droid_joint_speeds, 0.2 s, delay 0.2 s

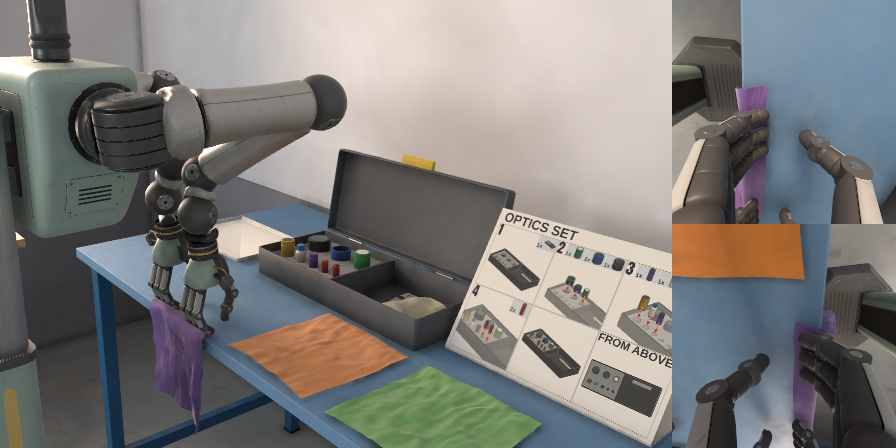R joints 97 10 -128 135 -61 -26 28, 302 -87 21, 13 0 -99, -99 1 -13, 33, tips 0 -26 145, 23 24 147, 0 25 147, -23 25 147. L joints 90 12 -120 130 -70 -25 24, 318 64 21, 13 0 -99, 99 -2 13, 33, tips 0 26 145, 23 -25 146, 0 -25 147, -23 -25 147. Torso joints 791. Base. Camera -431 -1202 647, 66 69 -30, 72 -69 2

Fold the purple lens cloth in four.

[0.02, 0.11, -0.03, -0.08, 0.05, -0.06, -0.21, 0.78, 0.000, 0.021, -0.005, 0.000, -0.021, -0.005, 0.000, -0.011, 0.001, 0.000, -0.006, -0.005, 0.03, 0.03, 0.01, -0.13, 0.01, 0.04, -0.15, 0.77, 0.000, -0.012, 0.000, 0.000, 0.013, -0.003, 0.000, 0.007, -0.001, 0.000, 0.006, 0.000, 0.000, 0.000, 0.000, 0.00]
